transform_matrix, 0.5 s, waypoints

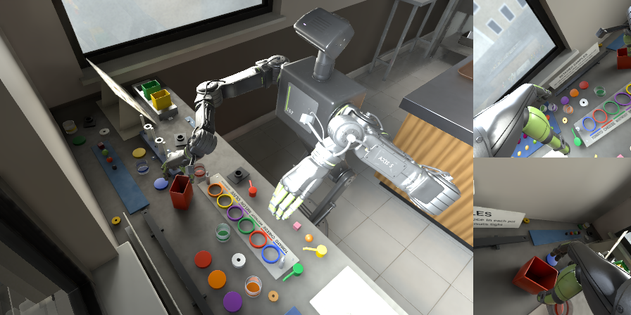R 596 -51 142, 0 -1 -100, 72 -69 1, 77, tips 15 2 125, 23 96 126, 6 92 125, -10 40 66, -21 39 60. L 423 330 347, 0 -1 -100, -100 1 0, 96, tips 15 12 123, 21 -106 124, 4 -106 125, -13 -107 122, -28 -104 102. Base. Camera 774 619 962, -37 -58 -73, -85 53 1
right matrix: 0.692 0.722 -0.003 0.596 0.722 -0.692 -0.013 -0.051 -0.011 0.007 -1.000 0.142; gripper: 0.077; thumb: 0.015 0.002 0.125; index: 0.023 0.096 0.126; middle: 0.006 0.092 0.125; ring: -0.010 0.040 0.066; little: -0.021 0.039 0.060
left matrix: -0.007 -1.000 -0.002 0.423 -1.000 0.007 -0.005 0.330 0.005 0.002 -1.000 0.347; gripper: 0.096; thumb: 0.015 0.012 0.123; index: 0.021 -0.106 0.124; middle: 0.004 -0.106 0.125; ring: -0.013 -0.107 0.122; little: -0.028 -0.104 0.102
base: 0.000 0.000 0.000

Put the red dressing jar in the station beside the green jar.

right matrix: 0.692 0.722 0.002 0.597 0.722 -0.691 -0.010 -0.049 -0.006 0.009 -1.000 0.141; gripper: 0.072; thumb: 0.015 0.003 0.125; index: 0.023 0.093 0.126; middle: 0.006 0.091 0.125; ring: -0.009 0.040 0.066; little: -0.021 0.039 0.059
left matrix: -0.008 -1.000 -0.001 0.423 -1.000 0.008 -0.003 0.329 0.003 0.001 -1.000 0.348
